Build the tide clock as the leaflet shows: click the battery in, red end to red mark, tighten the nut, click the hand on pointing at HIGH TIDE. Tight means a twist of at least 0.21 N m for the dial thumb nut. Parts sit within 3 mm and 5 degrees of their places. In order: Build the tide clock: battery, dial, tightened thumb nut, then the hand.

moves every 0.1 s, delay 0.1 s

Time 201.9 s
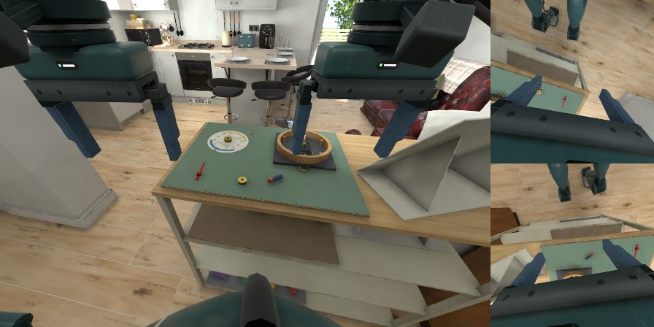C540 R535537304500600500400500506110e601516293 L462538302500600499400500505110e396517294

hold
B501502501
B505506503
B510512506
B514518508
B518523511
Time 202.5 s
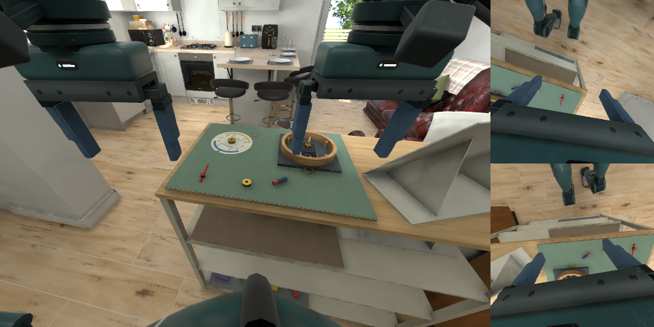C540 R535537304500600500400500506110e601516294 L462538302500600499400500505110e395517294

B522528513
B524531515
B526534516
B527535516
B528535516
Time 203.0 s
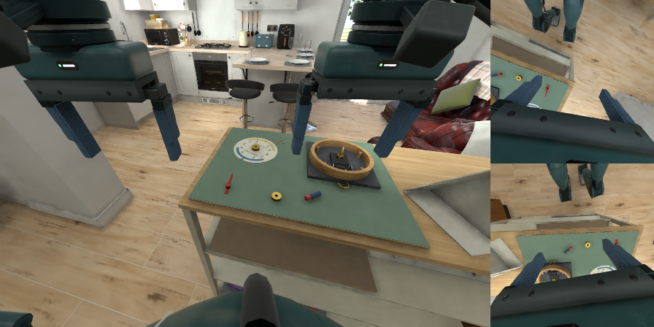C540 R535537304500600500400500506110e601516294 L462538303500600499400500505110e396517294

B527534516
B525533516
B523530515
B520526513
B516521510
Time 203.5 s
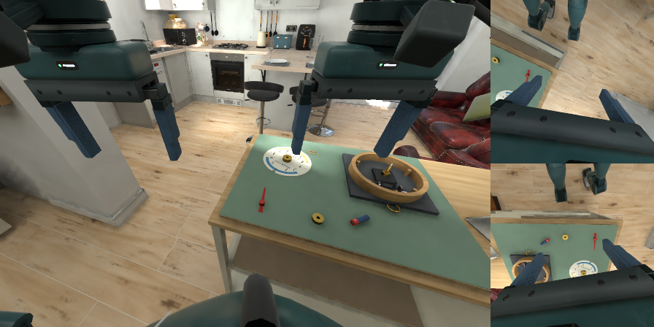C540 R535537304500600500400500506110e601516293 L462538302500600499400500505110e396517294

B512516507
B508510505
hold
hold
hold
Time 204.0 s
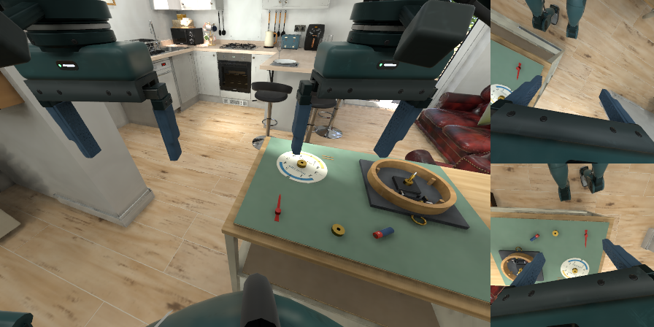C540 R535537304500600500400500506110e601516293 L462538303500600499400500505110e396517294

hold
hold
hold
hold
R509508500500506500460e511500492
R518518501500513500460e523499482
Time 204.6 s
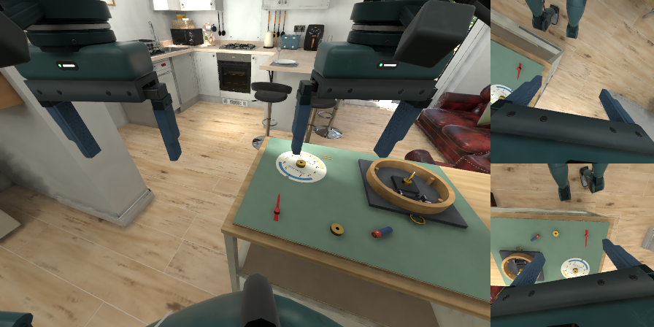C540 R536537304500600500400500507108e603516292 L462538302500600499400500505110e396517294

R528527501500519500460e531498472
R534532502500524500460e535501466
R536534502500526500460e534508466
R537536502500526500460
R537536502500526500468
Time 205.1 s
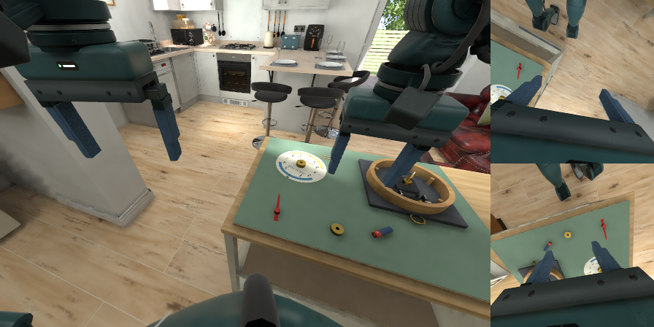C540 R552553306500600500412500547063e620520276 L462538303500600499400500505110e396517294

R537536501500527500500
R537536501500527500500
R537535502500526500500
R536534502500525499500
R532532502500523499500
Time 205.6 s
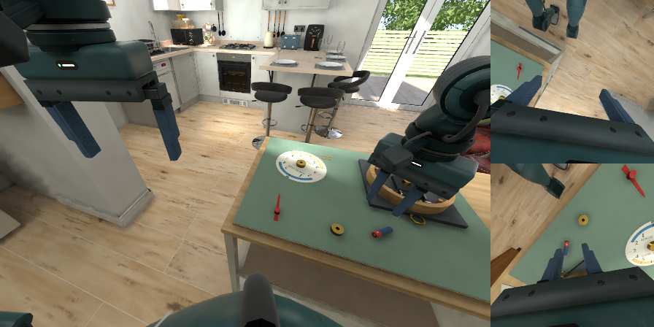C540 R573573307499600500446500584036e631532259 L462538303500600499400500505110e396517294

R523529501500519500500
R515525500500514500500
R508520500
R503514500501502500500
R500507500
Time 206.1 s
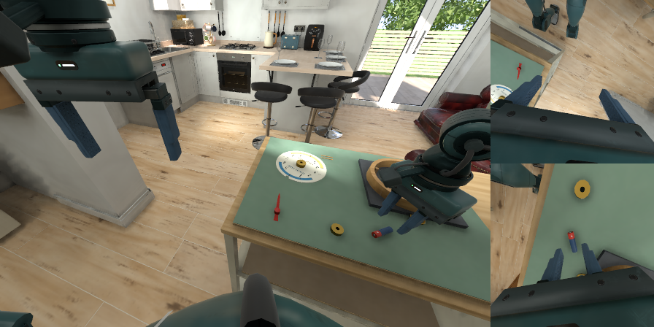C540 R582587307500600500469500595036e634537252 L462538303500600499400500505110e396517294

R500502500
hold
hold
hold
R499507500
R499515501
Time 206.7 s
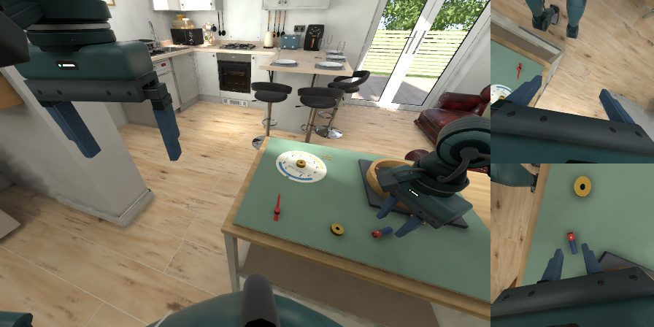C540 R582590307500600500470499595036e634537252 L462538303500600499400500505110e396517294

R500518500
R500516500
R500513500
R500509500
R500505500
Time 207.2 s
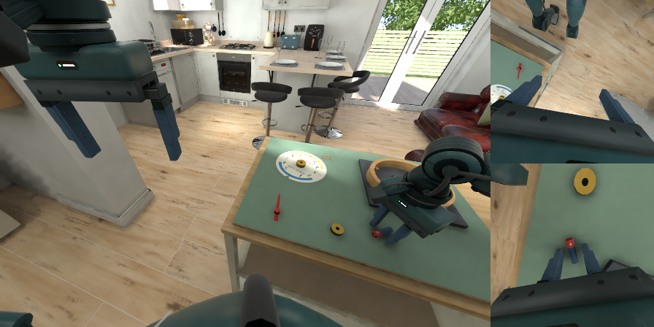C540 R582598307500600500470500595036e634539253 L462538302500600499400500505110e396517294

hold
hold
R500500500500501500464
hold
hold
hold
